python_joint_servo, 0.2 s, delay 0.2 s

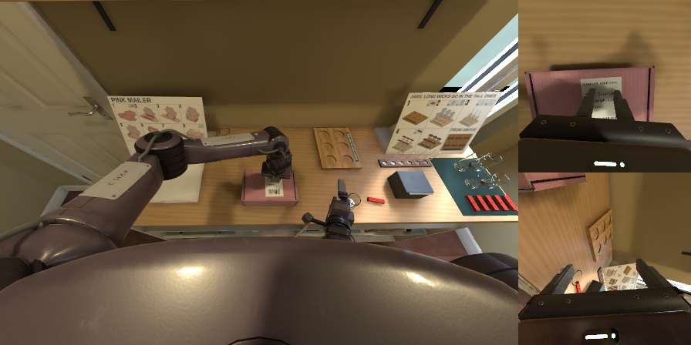R joints -43 32 -33 129 63 -16 -88, 351 -274 191, 85 -33 -41, 43 -1 90, 110. L joints 66 2 -95 71 -67 -33 146, 477 -70 97, 24 -3 -97, -13 -99 0, 32. Torso joints 928. Base. Head 0 60. Camera 123 -3 761, 49 0 -87, 0 -100 0
right.servo_j([-0.742, 0.562, -0.583, 2.260, 1.100, -0.284, -1.541])
right.gripper.move(0.110)
left.servo_j([1.144, 0.038, -1.661, 1.242, -1.177, -0.581, 2.549])
left.gripper.move(0.032)
torso.move(0.928)
base.move(0.000, 0.000, 0.000)
head.move(0.001, 1.052)

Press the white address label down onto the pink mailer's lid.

right.servo_j([-0.738, 0.562, -0.580, 2.257, 1.097, -0.290, -1.539])
left.servo_j([1.108, 0.041, -1.678, 1.261, -1.156, -0.614, 2.559])
head.move(0.004, 1.051)
